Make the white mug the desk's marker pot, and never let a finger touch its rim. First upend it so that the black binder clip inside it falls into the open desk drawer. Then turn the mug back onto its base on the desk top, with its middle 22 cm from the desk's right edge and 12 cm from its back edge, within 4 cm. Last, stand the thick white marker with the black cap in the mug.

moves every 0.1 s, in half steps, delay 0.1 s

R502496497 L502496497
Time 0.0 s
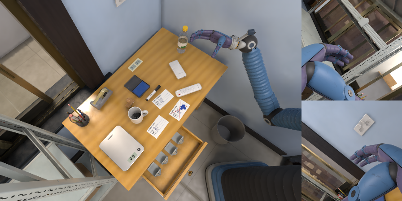C567 R553663384419488443443499582116t515473639i523611642m506611642r489611637e670749323 L495663191458483589591496542116t515527639i523389642m506389642r489389637e631745120

R491502488504500498500t500503501i500496500m500496500r500496500
R475510473512502494500t500505502i500497501m500498500
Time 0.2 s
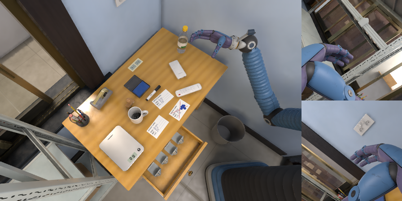C567 R553663384419489443443498582116t515473639i523611642m506611642r489611637e670749323 L495663191458483589591496541116t515527639i523389642m506389642r489389637e631745120

R458522456522504491500t500516505i500491502m500495500 L503498500
R442532441530504487500t500501500i500499500m500499500
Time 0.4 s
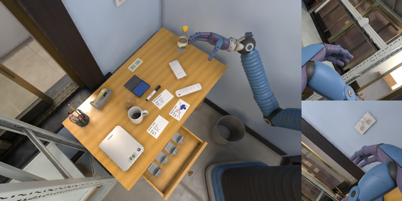C567 R547666379418496443444494582112t515480641i523606643m506608642r489608637e670750322 L495663191458483589591496542116t515527639i523389642m506389642r489389637e631745120

R432536434532504484500i500501499m500499500
R430538430533504483500
